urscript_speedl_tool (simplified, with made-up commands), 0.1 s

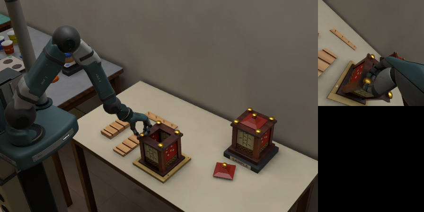R -157 1173 1407, 7 99 -10, 84 0 54, 16, tips 16 32 123, 23 64 125, 6 63 124. Base. Camera 1361, -4 59 81, 100 7 0

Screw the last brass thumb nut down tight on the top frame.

speedl(in_tool([-0.009, -0.009, -0.003, 0.05, 0.57, 0.89]), a=5)
rq_move(251)
set_thumb([0.000, 0.000, 0.000])
set_index([0.000, 0.000, 0.000])
set_middle([0.000, 0.000, 0.000])
set_base([0.000, 0.000, 0.00])
